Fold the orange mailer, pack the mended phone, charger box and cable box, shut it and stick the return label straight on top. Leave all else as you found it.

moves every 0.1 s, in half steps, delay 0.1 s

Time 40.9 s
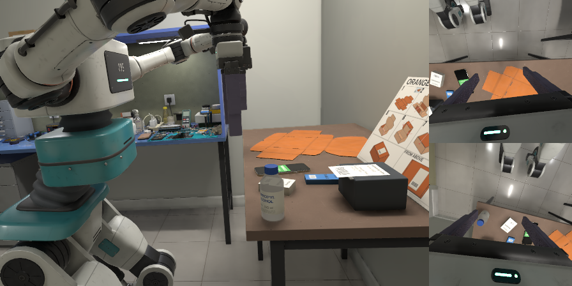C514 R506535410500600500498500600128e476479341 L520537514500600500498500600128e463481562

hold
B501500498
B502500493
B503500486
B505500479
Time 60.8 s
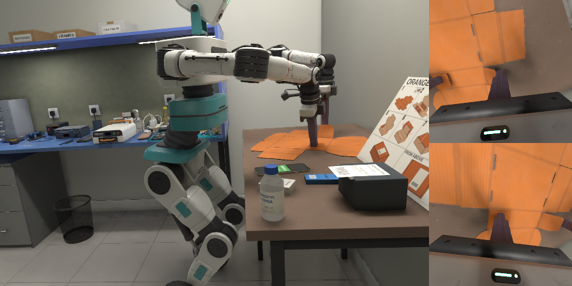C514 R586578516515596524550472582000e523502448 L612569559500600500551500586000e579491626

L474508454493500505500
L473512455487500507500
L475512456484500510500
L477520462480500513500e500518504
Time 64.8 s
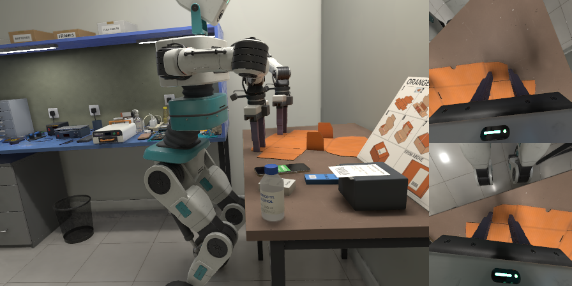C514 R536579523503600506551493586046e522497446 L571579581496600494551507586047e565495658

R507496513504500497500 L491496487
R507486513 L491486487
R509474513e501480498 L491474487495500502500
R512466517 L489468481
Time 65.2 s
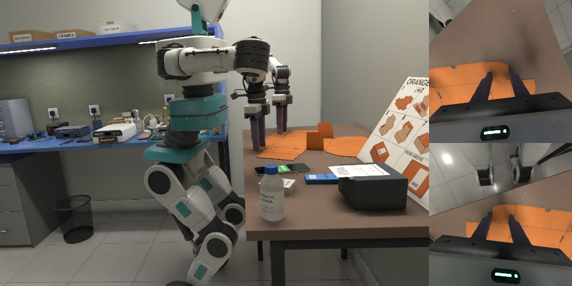C514 R536577523502600504551495586047e523497447 L571577581497600495551505586048e566494657

R513462522 L487464478
R519462529 L481464471
R522466536 L479468465
R526472542 L475476461
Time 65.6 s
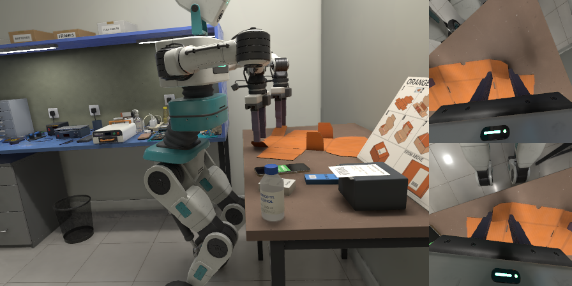C514 R538570525502600504552495586048e525491449 L570570579498600496551505586048e567491656

R523480538 L478484464e512490479
R505490507 L496492494e495490506
R485496472 L515498528e475502537
R483496471 L517494529
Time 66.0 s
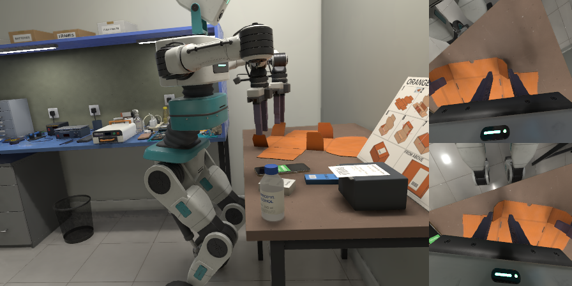C514 R540565529503600506551494586045e527488453 L568565575496600494551507586045e569488652

R493494487 L509494513
hold
hold
R498500499
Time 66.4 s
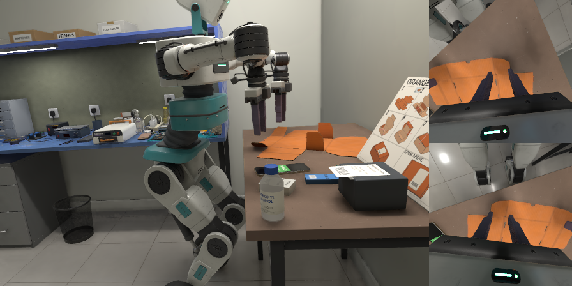C514 R538564526504600507551492586045e523488448 L569564578496600493551508586045e566489657

hold
R496502494500500500460 L504502502500500500460
R480506468496500503460 L530514511504500497460
R462512441491502504460 L559526520509500496460
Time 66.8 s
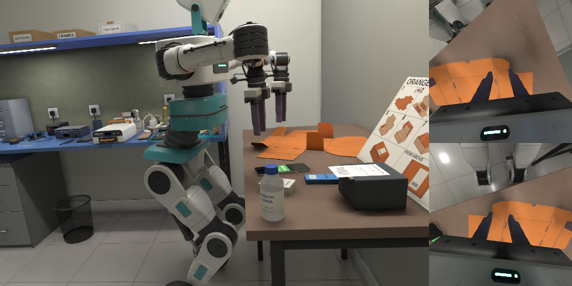C514 R538564525504600507551492586045e523488447 L570564578496600493551508586045e565489658

R464524442491502504500 L570530526509502496500
R477534462493500505500 L566532524507502495500
R489524481494500504478 L541544516504500496478
R496514494 L513554504
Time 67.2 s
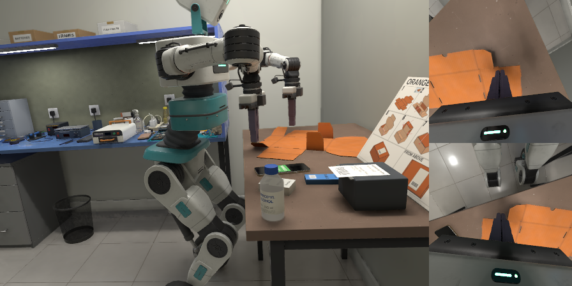C514 R531569514501600502552498586001e517490440 L583570583499600499552502586001e567491656

R501534503 L500542500
R504556509 L500526500
R510530516 L500512500
R514488521
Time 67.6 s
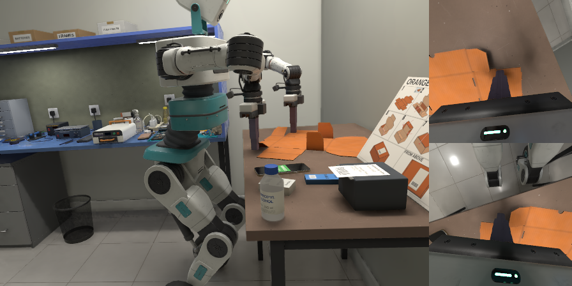C514 R531578515500600500552500585000e518495442 L585579584500600500552500586000e567494655

R515466523
R516462526
R520466532
R522474536
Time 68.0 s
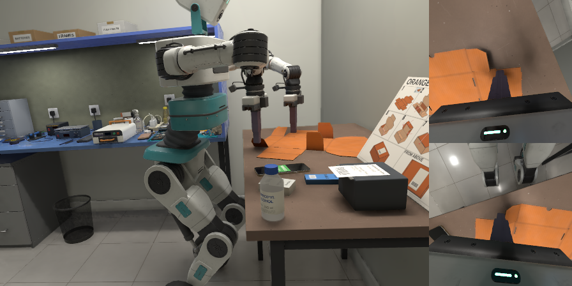C514 R534570520500600500552500585000e522492446 L585579584500600500552500586000e567494655

R526490542505500498500e523490534
R530504546509500496500 Le500492496
R529508546513500493500
R528510543516500490500
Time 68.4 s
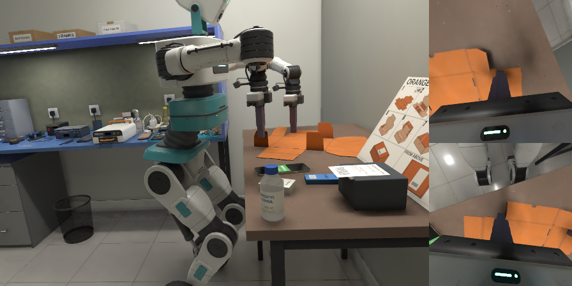C514 R539568528502600503552497585000e528490453 L585579584500600500552500586000e567494655

R523520538520500487500
R520528532522500487500
R514532525520500487500
R510534516515500492500 L500504500
